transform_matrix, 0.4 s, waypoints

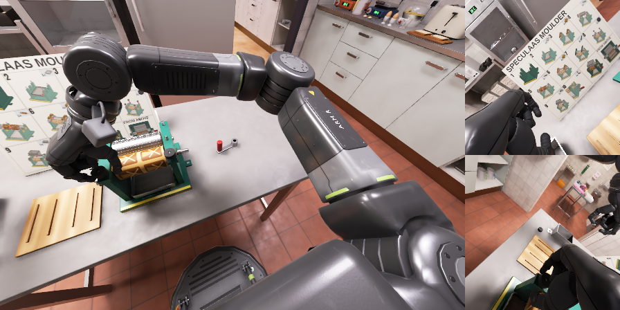R 398 139 959, 0 -1 -100, -5 100 -1, 20, tips 16 23 124, 15 71 125, 7 44 74, -10 40 66, -22 39 59. L 511 419 1015, 0 0 -100, -98 19 0, 17, tips 17 -24 106, 17 -69 107, 6 -44 74, -10 -40 66, -21 -40 59. Base. Camera 139 -30 1267, 53 -29 -80, -40 -91 6
right matrix: -0.999 -0.046 0.000 0.398 -0.046 0.999 -0.007 0.139 0.000 -0.007 -1.000 0.959; gripper: 0.020; thumb: 0.016 0.023 0.124; index: 0.015 0.071 0.125; middle: 0.007 0.044 0.074; ring: -0.010 0.040 0.066; little: -0.022 0.039 0.059
left matrix: -0.189 -0.982 0.003 0.511 -0.982 0.189 -0.003 0.419 0.003 -0.004 -1.000 1.015; gripper: 0.017; thumb: 0.017 -0.024 0.106; index: 0.017 -0.069 0.107; middle: 0.006 -0.044 0.074; ring: -0.010 -0.040 0.066; little: -0.021 -0.040 0.059
base: 0.000 0.000 0.000

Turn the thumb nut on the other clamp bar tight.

right matrix: -0.981 -0.195 -0.001 0.417 -0.195 0.981 -0.006 0.162 0.002 -0.006 -1.000 0.958; gripper: 0.019; thumb: 0.015 0.023 0.124; index: 0.015 0.070 0.125; middle: 0.007 0.043 0.073; ring: -0.010 0.040 0.065
left matrix: -0.190 -0.982 0.001 0.514 -0.982 0.190 -0.003 0.419 0.003 -0.002 -1.000 1.013; gripper: 0.018; little: -0.022 -0.039 0.058
base: 0.000 0.000 0.001
